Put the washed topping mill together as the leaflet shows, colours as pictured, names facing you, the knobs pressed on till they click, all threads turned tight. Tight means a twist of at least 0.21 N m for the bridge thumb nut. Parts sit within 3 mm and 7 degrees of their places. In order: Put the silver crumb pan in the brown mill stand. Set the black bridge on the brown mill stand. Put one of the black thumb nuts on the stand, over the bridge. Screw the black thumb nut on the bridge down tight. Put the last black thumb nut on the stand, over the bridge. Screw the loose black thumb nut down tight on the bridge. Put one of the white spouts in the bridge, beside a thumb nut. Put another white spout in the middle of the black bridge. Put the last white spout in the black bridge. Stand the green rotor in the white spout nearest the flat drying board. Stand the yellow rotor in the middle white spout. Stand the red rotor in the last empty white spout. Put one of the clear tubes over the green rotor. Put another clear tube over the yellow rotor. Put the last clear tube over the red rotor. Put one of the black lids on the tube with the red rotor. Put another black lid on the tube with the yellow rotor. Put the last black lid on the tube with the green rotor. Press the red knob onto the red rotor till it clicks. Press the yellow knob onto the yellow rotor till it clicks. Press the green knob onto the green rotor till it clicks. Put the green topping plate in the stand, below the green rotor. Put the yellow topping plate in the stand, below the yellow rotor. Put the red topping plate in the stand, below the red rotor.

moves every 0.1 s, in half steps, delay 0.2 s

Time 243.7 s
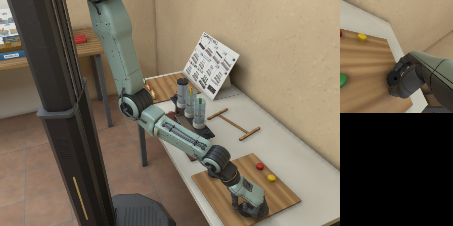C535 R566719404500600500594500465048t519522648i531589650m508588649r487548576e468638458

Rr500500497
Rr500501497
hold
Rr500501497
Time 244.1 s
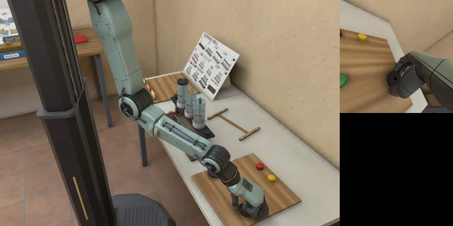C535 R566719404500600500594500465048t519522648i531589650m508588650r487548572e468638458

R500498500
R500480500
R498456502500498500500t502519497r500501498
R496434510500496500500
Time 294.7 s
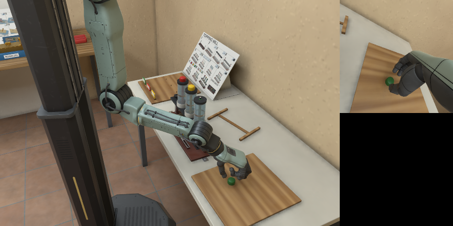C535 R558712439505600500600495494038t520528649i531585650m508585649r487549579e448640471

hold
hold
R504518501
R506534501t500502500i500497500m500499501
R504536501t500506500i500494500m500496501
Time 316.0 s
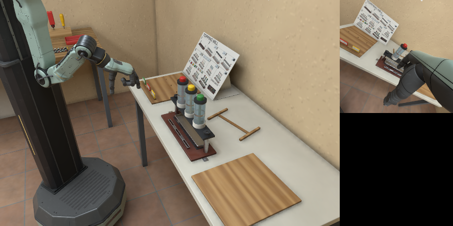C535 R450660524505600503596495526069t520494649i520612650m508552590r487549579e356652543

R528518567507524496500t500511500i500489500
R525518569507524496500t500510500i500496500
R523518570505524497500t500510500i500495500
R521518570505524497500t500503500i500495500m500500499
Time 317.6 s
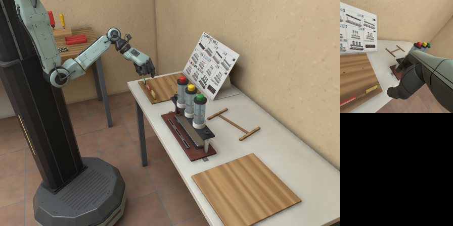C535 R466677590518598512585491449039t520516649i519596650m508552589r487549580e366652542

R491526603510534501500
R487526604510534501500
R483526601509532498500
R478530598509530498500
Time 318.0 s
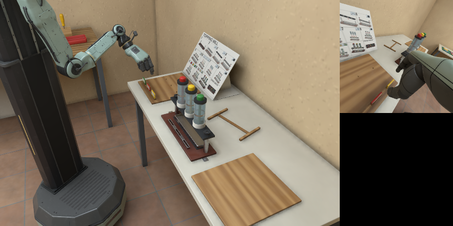C535 R465684616523596513566494425039t520516649i519596650m508552589r487549580e377649559

R472538588508528500500
R470544575508526500500
R472552559506522500500
R479560540504514501500
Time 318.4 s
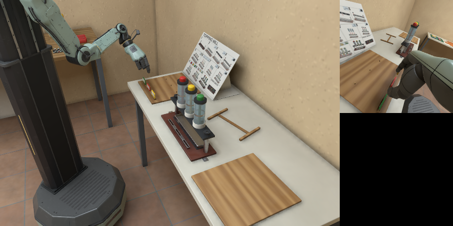C535 R460691637528595512547497412039t520516649i519596650m508552589r487549580e384642578

R486560521503508503500
R494546507
R500528500
R501512498
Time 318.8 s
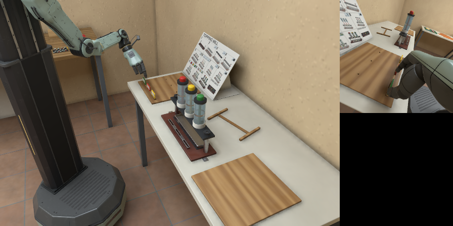C535 R456704645529595511537499407039t520516649i519596650m508552589r487549580e387636589

hold
R500500500
hold
hold
hold
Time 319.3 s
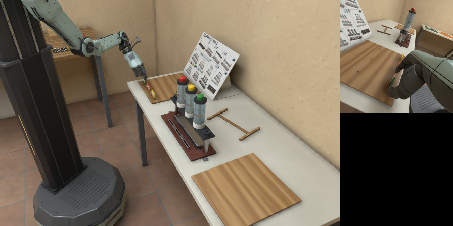C535 R456707645529595512538500407039t520516649i519596650m508552589r487549580e387636589

hold
R499518502500502500500
R500534506t500502500i500498500
R502536507501502498500t500506500i500495500
R501530504
R500516500i500495500
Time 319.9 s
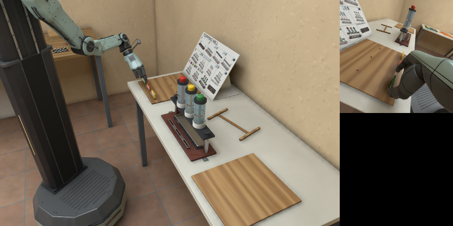C535 R456710645529595511537500407039t520517649i519596650m508552589r487549580e388634592

R499504498t500504500i500495500
Rt500499500i500495500
Ri500499500
Rt500506499i501494499m500500499r500500498
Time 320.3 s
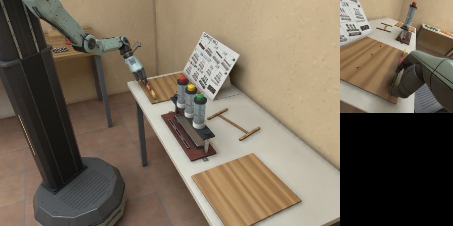C535 R457714646530595511536500407032t520521649i519591650m508552589r487549580e389632594

Rt500514498i501489498m500500496r500500496
R500496500t501518497i502484497
R500478500m500500496r500500496
R501460498t501517497i502484497m500500496r500500497
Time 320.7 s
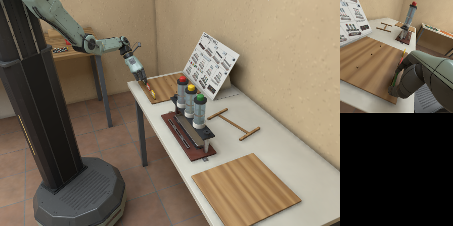C535 R456715646530595511536500407030t520521648i520588650m508552588r487549578e389633594

R506444485m500500496r500500497
R511438468m500500496r500500497
R520448441m500500496r500501497
R528462418
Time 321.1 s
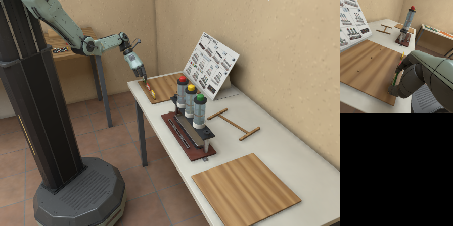C535 R457707644530595512536500407029t520523648i519588650m508552582r487549574e387635590

R533478405501500498500m500500497r500501497
R534488402
R535496400499500498500m500501498r500501497
R533498401499500498500
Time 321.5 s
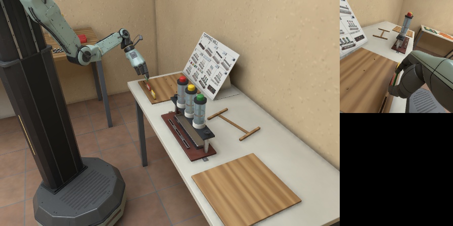C535 R462698629530595512537501407029t520523648i519588650m508552578r487550571e385643576

R533498401499500496500
R534498403
R532500403
R533500401501500498500
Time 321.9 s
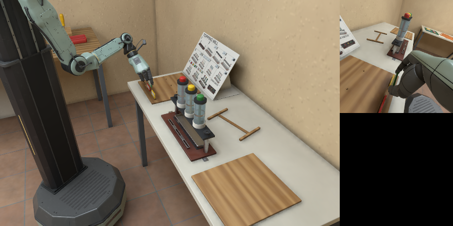C535 R470697607531594513537501407029t520523648i519588650m508553576r487551568e381648561

R535498402
R535498402499500496500
R532500403
R532500403
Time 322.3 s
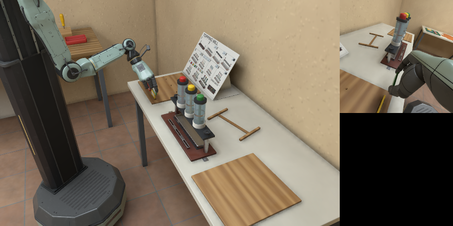C535 R477697585531594514538501407029t520523648i519588650m508553576r487551568e377650551

R534498403
R535498402
R533498401499500496500
R533500401
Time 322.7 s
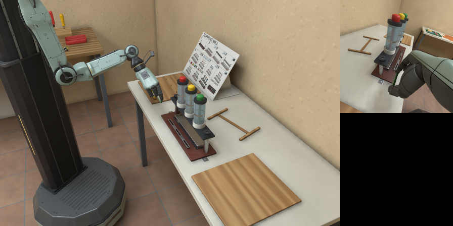C535 R484696566532594514538501407029t520523648i519588650m508553576r487551568e374651545

R534498403
R534498403
R534498403501500498500
R535500402
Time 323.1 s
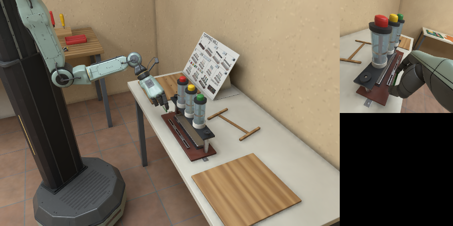C535 R491696545533593514538500408029t520523648i519588650m508553576r487551568e374651542

R535498402499502498500
R535498402499502496500
R535500402
R534504403
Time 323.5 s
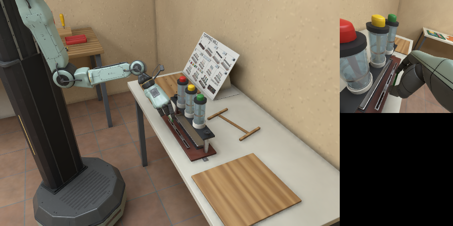C535 R499696521534593515539501408029t520523648i519588650m508553576r487551568e379651539

R533514407499500498500
R531526415
R522542440
R513552468
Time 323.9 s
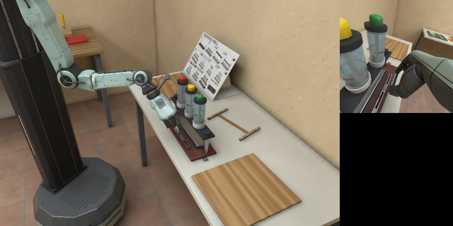C535 R506696502535592515539501408029t520523648i519588650m508553576r487551568e386649535

R505548489
R501536498
R499518502
hold
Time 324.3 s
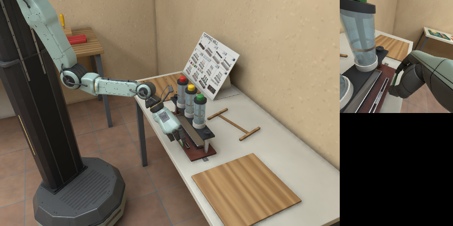C535 R510707491536592515539500408029t520523648i519588650m508553576r487551568e391648532

R502500501
hold
R500500500
hold
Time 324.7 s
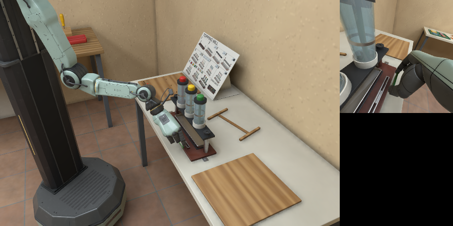C535 R510709491536592515539500408029t520523648i519588650m508553576r487551568e391648532

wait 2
R502500501502500501500
R505500503
R509500505502500501500
R509500506503500503500
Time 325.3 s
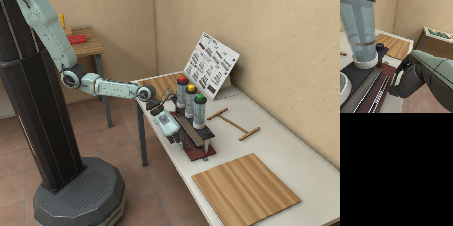C535 R510709491536592515538500408029t520523648i519588650m508553576r487551568e392648531

R509500506
R507502504502500501500
R507502504504500501500
R509500505
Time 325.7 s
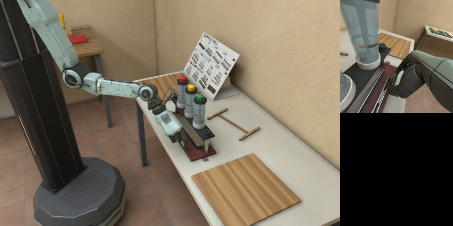C535 R512709492535592517538502408029t520523648i519588650m508553576r487551568e394647531

R509498505501500502500
R507500506503500503500
R507500506
R509500505502500501500
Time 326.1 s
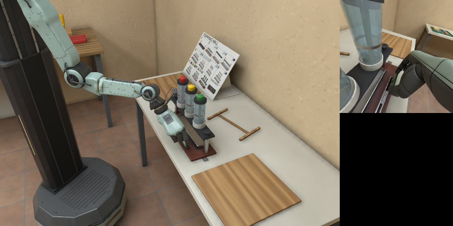C535 R513710493534592519538505408029t520523648i519588650m508553576r487551568e396646531

R509500505504500501500
R509500506
R505502503501500502500
R503504503
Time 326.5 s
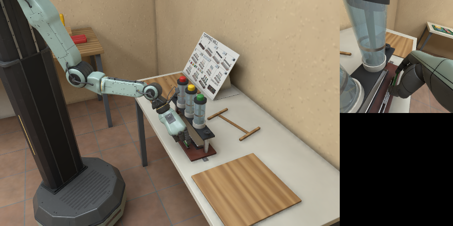C535 R515710494533592521538507408029t520523648i519588650m508553576r487551568e398645530

R502506501
R500506500
R499504498501500498500
R500504494501500496500
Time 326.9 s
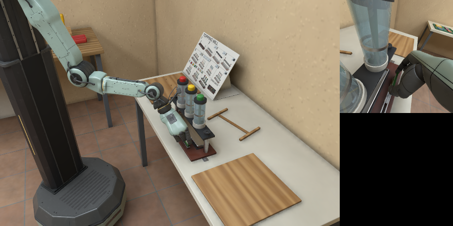C535 R516711495532592522538508408029t520523648i519588650m508553576r487551568e400645530

R500504494499500496500
R498504499491500495500
R499506504489500495500
R498508506491500495500
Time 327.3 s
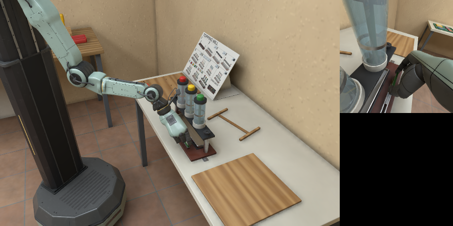C535 R516712494533592522538508408030t520522648i519588650m508553576r487551568e399645530

R499508504
R500506500
R500506500
R498506499
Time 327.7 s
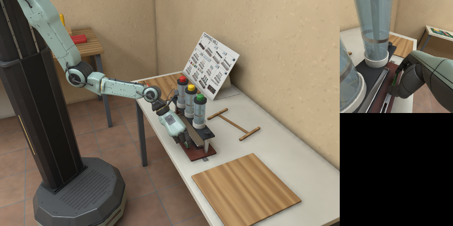C535 R516713495536592516538501408030t520522648i519587650m508553576r487551568e397646532

hold
R500504500
hold
hold
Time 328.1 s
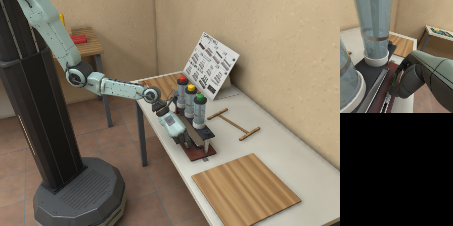C535 R516714495536592516538501408030t520522648i519587650m508553576r487551568e397646532

R500502500500500500500t501513498i502488498r500501500
Rt500504500i500496500r500501500
Rt500499500i500501500r500499500
Rr500499500
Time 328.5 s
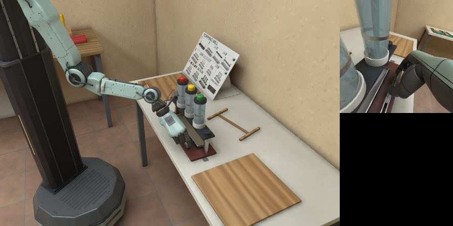C535 R516714495536592516538501408030t520522648i520587650m508553576r487551568e397646532

Ri500501500
Rt500499500i500501500
Rt500497500i500503500
hold
